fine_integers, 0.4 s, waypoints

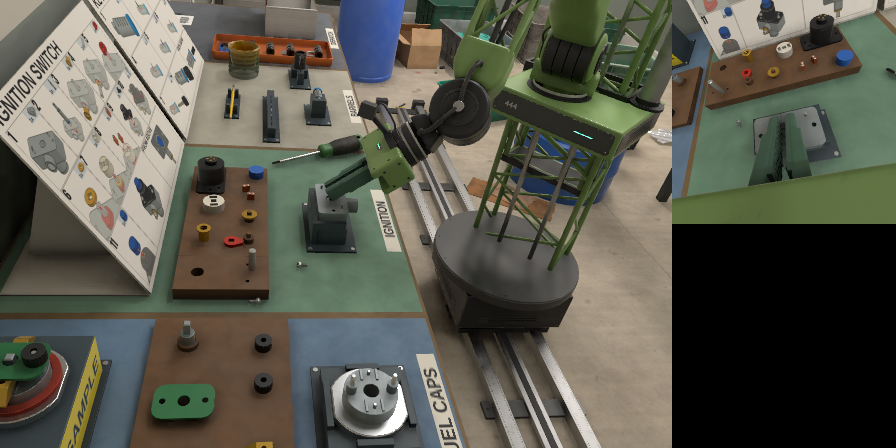R 1000 29 68, 60 -50 -62, -64 -77 0, 7. Base. Camera 1558 520 559, -62 -51 -59, -69 71 11
100027,2923,6815,24375,-8788,11780,702,0,0,0

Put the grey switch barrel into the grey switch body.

100052,2934,6740,24311,-8879,11743,1926,5,13,0
